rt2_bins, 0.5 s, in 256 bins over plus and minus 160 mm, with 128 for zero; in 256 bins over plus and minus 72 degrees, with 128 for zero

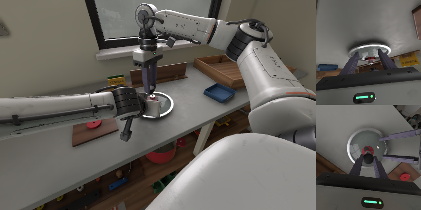R 493 -347 100, 0 0 -100, -26 97 0, 37. L 441 -293 37, 43 -58 -69, 81 59 0, 70. Camera 131 -58 377, 57 -53 -63, -68 -73 0

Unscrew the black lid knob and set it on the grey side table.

0 189 179 127 128 128 97 200 128 128 128 128 128 128 116
